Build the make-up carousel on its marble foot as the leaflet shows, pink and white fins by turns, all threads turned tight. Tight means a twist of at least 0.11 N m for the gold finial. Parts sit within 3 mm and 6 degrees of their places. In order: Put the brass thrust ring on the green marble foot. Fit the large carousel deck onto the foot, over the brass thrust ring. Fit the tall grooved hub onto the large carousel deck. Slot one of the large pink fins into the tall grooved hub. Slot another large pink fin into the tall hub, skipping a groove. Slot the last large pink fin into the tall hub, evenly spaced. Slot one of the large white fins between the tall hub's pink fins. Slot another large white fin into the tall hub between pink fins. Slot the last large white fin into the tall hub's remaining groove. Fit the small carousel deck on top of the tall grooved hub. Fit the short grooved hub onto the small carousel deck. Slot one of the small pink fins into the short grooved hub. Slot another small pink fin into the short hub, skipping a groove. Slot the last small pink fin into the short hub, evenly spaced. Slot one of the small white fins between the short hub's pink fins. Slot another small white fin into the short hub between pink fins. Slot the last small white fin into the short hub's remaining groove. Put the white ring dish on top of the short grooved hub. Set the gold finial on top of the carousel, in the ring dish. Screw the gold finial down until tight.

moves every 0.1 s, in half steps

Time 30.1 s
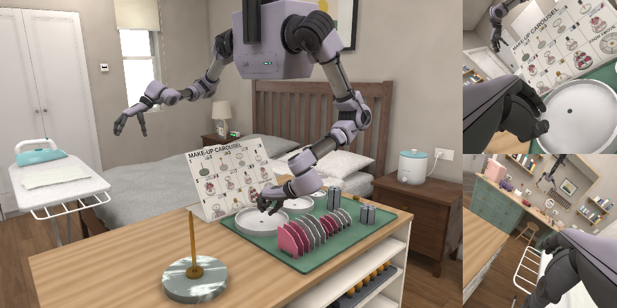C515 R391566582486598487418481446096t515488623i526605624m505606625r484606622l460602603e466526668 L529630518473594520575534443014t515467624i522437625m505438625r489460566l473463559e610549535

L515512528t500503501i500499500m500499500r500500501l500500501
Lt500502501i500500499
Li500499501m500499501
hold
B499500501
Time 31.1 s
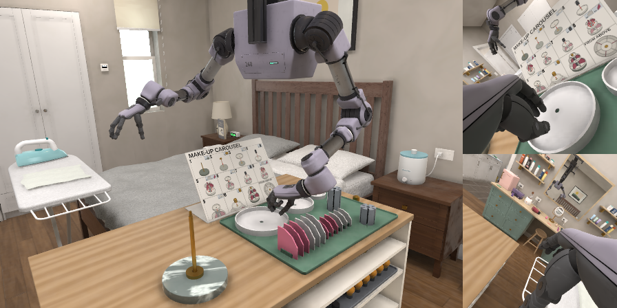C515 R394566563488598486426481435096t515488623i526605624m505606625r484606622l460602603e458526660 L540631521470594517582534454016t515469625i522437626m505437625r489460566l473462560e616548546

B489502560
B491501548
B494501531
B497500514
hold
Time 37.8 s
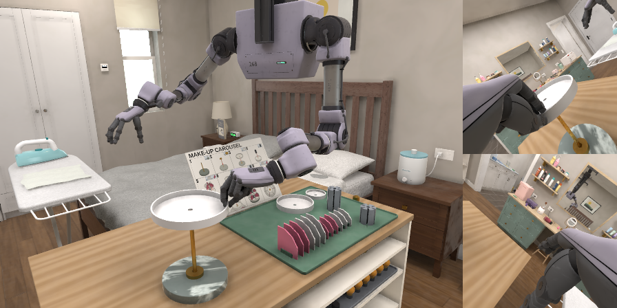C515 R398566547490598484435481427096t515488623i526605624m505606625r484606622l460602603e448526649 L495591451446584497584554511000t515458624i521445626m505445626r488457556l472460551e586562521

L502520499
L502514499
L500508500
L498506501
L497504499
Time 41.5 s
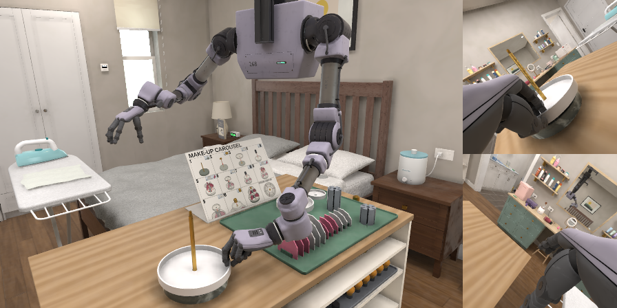C515 R398566547490598484435481427096t515488623i526605624m505606625r484606622l460602603e448526649 L495637451449586496585552511004t514461624i521442626m505442626r488457556l472460551e576559506

Lt501511500i501491499m500491499r500501505l501502505
Lt500511501i501491500m500491500r500501505l501502506
Lt500510500i501491500m500491500r500501506l500501505
Lt500509500i501492500m500491500r500501505l500500503
Lt500510500i501491500m500490500r500501504l500500502
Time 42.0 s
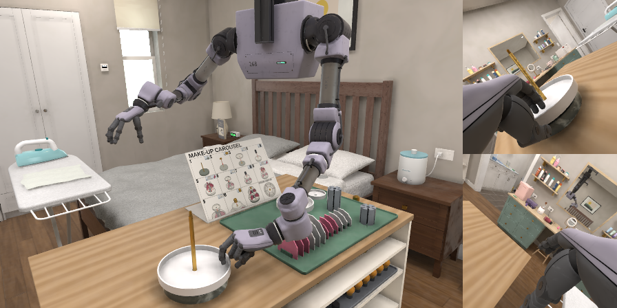C515 R398566547490598484435481427096t515488623i526605624m505606625r484606622l460602603e448526649 L495637451448586496585552511033t515477624i523429625m505428625r489459564l473462558e576559506

Lt500511500i501490500m500490500
Lt500511500i501489500m500490500
Lt500511500i501489500m500489500
Lt500511500i501490500m500489500
Lm500494500
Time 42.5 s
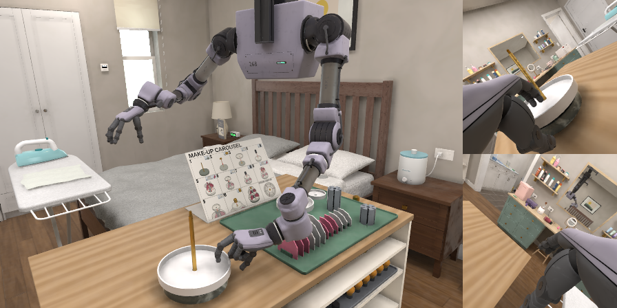C515 R398566547490598484435481427096t515488623i526605624m505606625r484606622l460602603e448526649 L495637451448586496585552511067t515494624i524412625m505411626r489460566l473462559e576559506

hold
hold
L500496500i500499500
L500478500
L501456502
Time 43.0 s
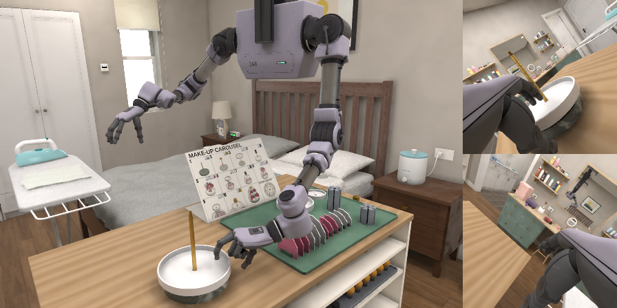C515 R398565547490598484435481427096t515488623i526605624m505606625r484606622l460602603e448526649 L495634451448586496585552511074t515498624i525409625m505409626r489460566l473462559e577560508

L509444509
L518446520502502499500
L541450541504508498500
L561456560506514495500
L581466577509522491500
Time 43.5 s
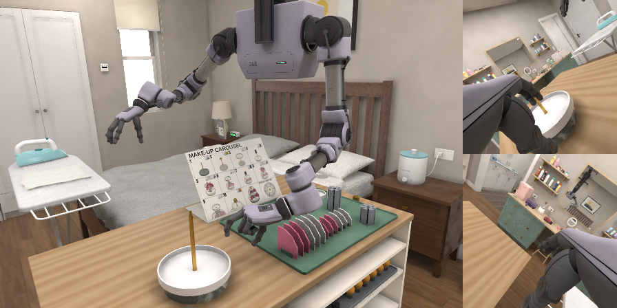C515 R398566547490598484435481426096t515488623i526605624m505606625r484606622l460602603e448526649 L505621461451587502587549507074t515498624i525409625m505409626r489460566l473462559e589562521

L588472587512528488500
L592478592513532485500
L593484594515534484500
L594488596516538482500
L593490594515540480500
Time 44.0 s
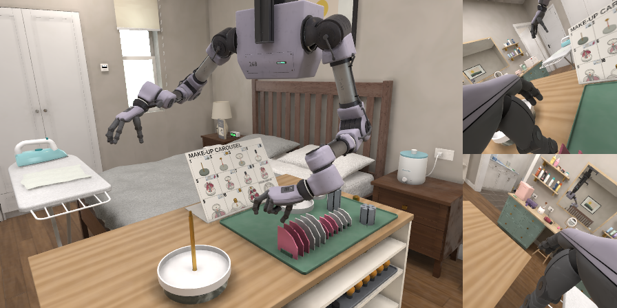C515 R398566547490598484435481426096t515488623i526605624m505606625r484606622l460602603e448526649 L530616486468592524592536485074t515498624i525409625m505409626r489460566l473462559e609559531

L594494596513542481500
L594496596512542479500
L592498595512540477500
L591500593509540476500
L590502595509540476500
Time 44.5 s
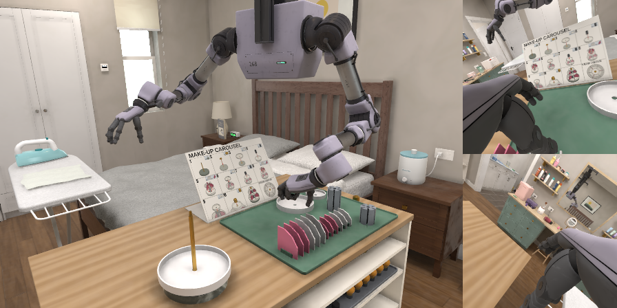C515 R398566547490598484435481427096t515488623i526605624m505606625r484606622l460602603e448526649 L555615511498593537587520455074t515498624i525409625m505409626r489460566l473462559e621554540

L591504597507540477500
L591504599505538478500
L594506600503538477500
L591508597501534478500
L592510601502532479500
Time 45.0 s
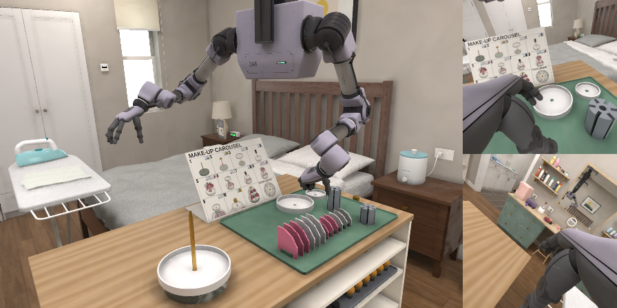C515 R398565547490598484435481427096t515488623i526605624m505606625r484606622l460602603e448526649 L580617536527590535571505430074t515498624i525409625m505409626r489460566l473462559e621548561

L591512597501528482500
L586514593500524485500
L568514572500516491500
L546514547
L523510522
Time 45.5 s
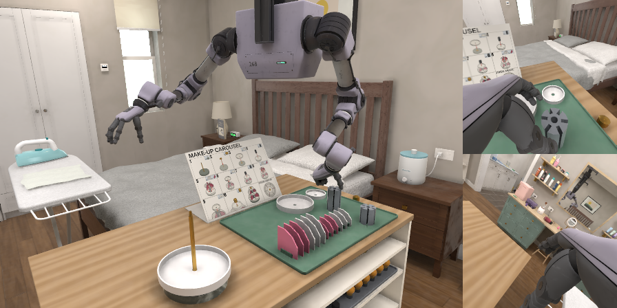C515 R398566547490598484435481427096t515488623i526605624m505606625r484606622l460602603e448526649 L598620554540587530561500421074t515498624i525409625m505409626r489460566l473462559e621538578

hold
hold
hold
L505514506
L510528513
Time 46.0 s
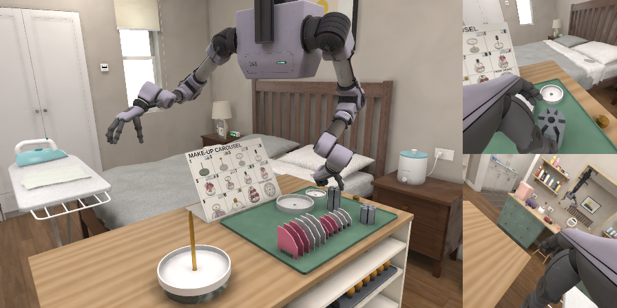C515 R398566547490598484435481427096t515488623i526605624m505606625r484606622l460602603e448526649 L599622555540587530561500421074t515498624i525409625m505409626r489460566l473462559e622537578

L516534515
L515532513
L513528509
L508520507
L503510503
